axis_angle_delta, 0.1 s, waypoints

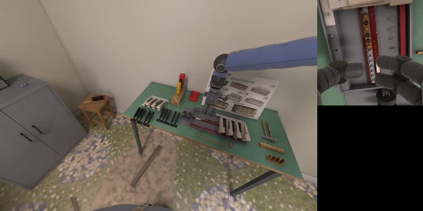R 766 -222 93, -2 -3 -100, -92 40 1, 16, tips 0 -20 158, 15 18 160, -15 18 160. Base. Camera 132 3 704, 71 14 -69, 19 -98 -1

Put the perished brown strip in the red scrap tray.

position: -0.6 -2.1 -0.6; rotation: 0.30 -0.06 0.95 0.3; gripper: 1.5; thumb: 0.0 0.0 -0.1; index: 0.0 0.0 0.0; middle: 0.0 0.0 0.0
base: 0.0 0.0 0.0
